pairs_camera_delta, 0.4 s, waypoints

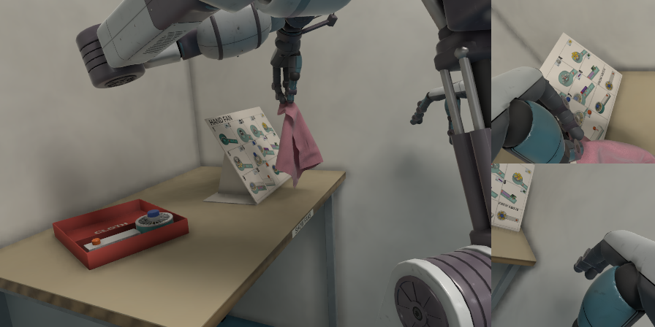R 562 -104 1094, -4 86 51, -38 -49 78, 119, tips 21 -14 152, 30 130 154, 6 130 154. L 122 -188 1040, 8 97 21, 31 18 -93, 0, tips 22 -50 151, 30 -69 154, 6 -68 153. Base. Camera 358, -8 -97 -21

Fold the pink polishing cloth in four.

R: thumb thumb_x=+0 thumb_y=+0 thumb_z=+0 index index_x=+0 index_y=+0 index_z=+0 middle middle_x=+0 middle_y=+0 middle_z=+0 | L: position x=-5 y=+7 z=-3 rotation rx=+0.0 ry=+0.1 rz=+0.1 thumb thumb_x=+0 thumb_y=-5 thumb_z=-2 index index_x=+0 index_y=+7 index_z=-3 middle middle_x=+0 middle_y=-1 middle_z=+0 | base forward=+0 left=+0 turn_left=+0.0
